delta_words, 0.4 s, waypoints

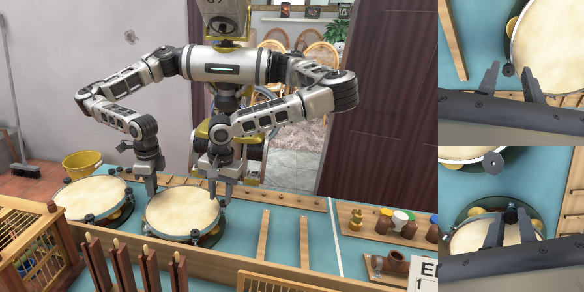R -201 519 665, 0 100 0, 9 0 100, 22. L 6 492 596, 0 100 0, -90 0 44, 36. Base. Camera 1398, 0 48 88, 100 0 0

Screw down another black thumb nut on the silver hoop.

R up 1 cw 54 close 22 L left 13 up 2 near 21 ccw 55 B500500500
